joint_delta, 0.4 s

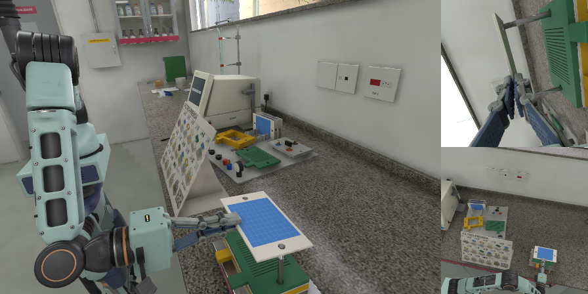R joints 73 59 -12 93 101 89 -60, 384 -512 170, 100 2 -10, -10 0 -100, 2. Torso joints 451. Base. Camera 268 -865 498, 27 87 -41, 95 -32 -7

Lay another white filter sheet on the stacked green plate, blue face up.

R506556508471504496474498 B500500500
